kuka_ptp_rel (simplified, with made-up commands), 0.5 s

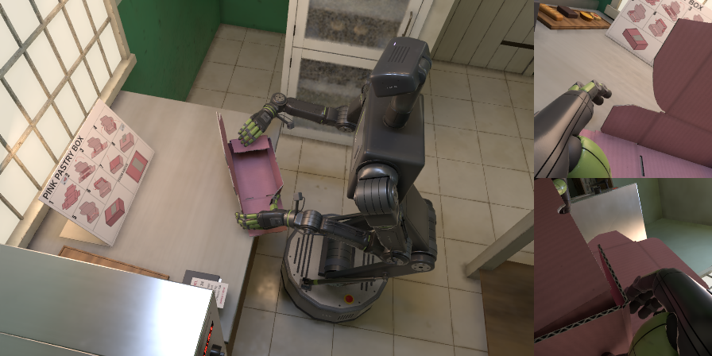R joints 10 20 -3 91 106 -66 -109, 487 -123 862, 58 63 -52, -15 71 69, 55, tips 15 12 124, 21 82 126, 4 82 126, -12 82 121, -28 84 109. L joints -30 -1 -5 130 6 -31 65, 388 127 836, 60 -67 -43, -74 -67 1, 96, tips 15 36 106, 21 -129 107, 4 -130 109, -13 -131 105, -30 -123 86. Torso joints 401. Base. Camera 252 847 2075, 8 -56 -83, -98 -21 4

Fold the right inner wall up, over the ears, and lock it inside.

R: PTP_REL {A1 -0.02, A2 0.01, A3 0.08, A4 -0.14, A5 0.12, A6 -0.11, A7 -0.15}
R: GRIP(54.9)
L: PTP_REL {A1 11.15, A2 17.20, A3 -2.06, A4 -6.88, A5 12.15, A6 -0.73, A7 4.83}
L: SET_little({little_x -0.8, little_y -0.9, little_z 0.0})
